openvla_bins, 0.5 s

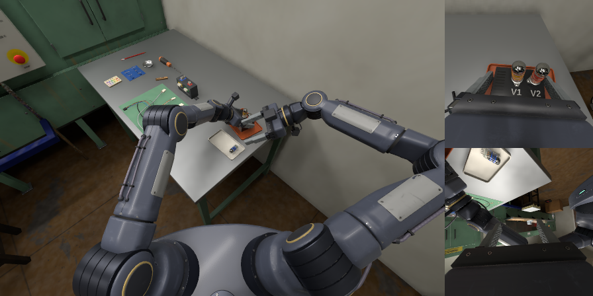R 85 -57 665, -86 32 40, 5 83 -55, 77. L 109 -148 945, 67 2 74, 51 71 -48, 110. Camera 736, 0 -56 -83

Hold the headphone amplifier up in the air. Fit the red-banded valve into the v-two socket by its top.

128 128 128 128 128 128 178 116 128 114 128 128 128 255
